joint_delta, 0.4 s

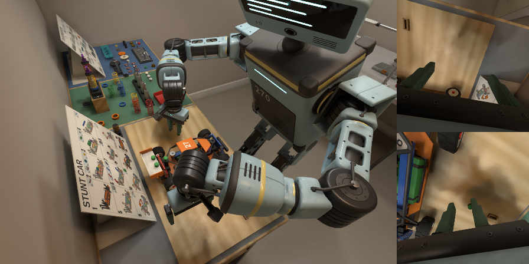R joints 106 35 -85 105 -97 91 34, 484 -140 93, 1 0 -100, 58 -81 0, 32. L joints 117 34 -89 77 92 -93 -47, 595 229 157, 0 0 -100, 100 0 0, 110. Torso joints 423. Base. Camera 709 437 742, -35 -59 -73, -88 47 4

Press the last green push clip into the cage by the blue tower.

R455577481581459468566500 L498500499499500501499500 T501 B500500500
